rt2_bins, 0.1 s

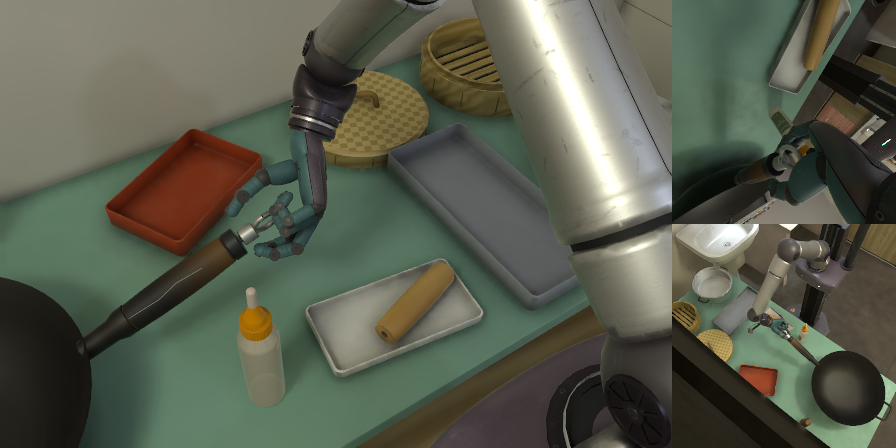R 513 121 1038, 1 94 -34, -71 -23 -67, 44, tips 15 17 124, 24 75 125, 7 76 125, -10 40 66, -21 39 60. Base. Camera 13 307 1620, 57 -36 -74, -52 -85 1

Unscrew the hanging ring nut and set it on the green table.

0 127 128 128 128 143 122 159 128 129 128 128 127 128 128 127 128 128 128 128 128 128 128 128 128 128
